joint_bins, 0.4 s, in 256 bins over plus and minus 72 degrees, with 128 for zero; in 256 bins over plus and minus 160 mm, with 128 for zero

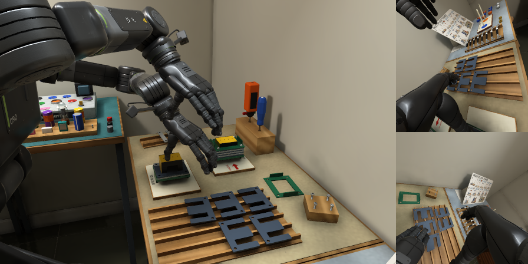R joints 125 30 -107 102 78 -95 106, 522 -159 266, 3 -2 -100, 78 -63 4, 96, tips 15 -25 117, 21 93 126, 4 99 125, -13 117 116, -29 114 95. L joints 77 19 -76 99 50 -67 36, 506 -60 103, 7 -3 -100, -73 68 -7, 96, tips 16 23 118, 21 -116 118, 4 -116 119, -13 -117 116, -28 -113 96. Torso joints 256. Base. Camera 455 -765 529, 10 90 -42, 99 -11 0

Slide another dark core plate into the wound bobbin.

128 128 128 128 128 128 128 255 128 128 128 128 128 128 128 128 128 128 128 128 128 128 128 129 118 128 105 153 142 85 255 128 128 128 128 128 128 128 128 128 128 128 128 128 128 128 128 128 128 128
